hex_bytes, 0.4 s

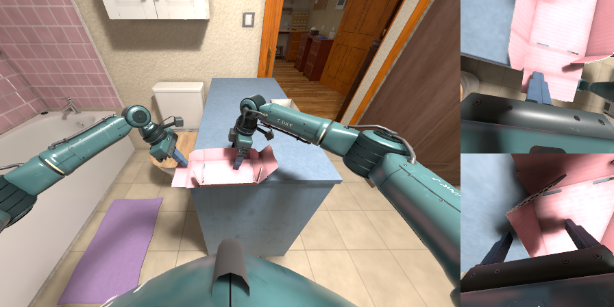R 19 411 446, -23 97 4, 5 6 -100, 100. L -165 403 403, 47 88 2, 6 -1 -100, 0. Base. Head 0 42. Camera 1289, 0 67 74, 100 0 0

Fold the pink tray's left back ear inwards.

80080080080080080016A82A4F883274C852809FFF800800800800800
